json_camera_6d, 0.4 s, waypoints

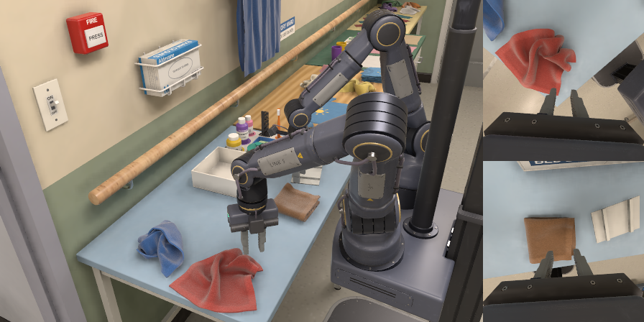R 184 43 1343, 10 80 59, 46 -56 69, 39. L 29 208 1023, 4 87 50, 98 -13 16, 27. Base. Camera 830, -4 -86 -50
{"right": {"position": [0.184, 0.043, 1.343], "rotation": [-0.881, -0.199, 0.429, 0.461, -0.562, 0.687], "gripper": 0.039}, "left": {"position": [0.029, 0.208, 1.023], "rotation": [-0.209, -0.480, 0.852, 0.977, -0.134, 0.164], "gripper": 0.027}, "base": [0.000, 0.000, 0.000]}

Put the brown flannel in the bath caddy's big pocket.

{"right": {"position": [0.137, 0.113, 1.304], "rotation": [-0.843, -0.236, 0.483, 0.519, -0.588, 0.620], "gripper": 0.039}, "left": {"position": [0.006, 0.264, 0.977], "rotation": [-0.054, -0.501, 0.864, 0.997, -0.067, 0.024], "gripper": 0.027}, "base": [0.000, 0.000, 0.000]}
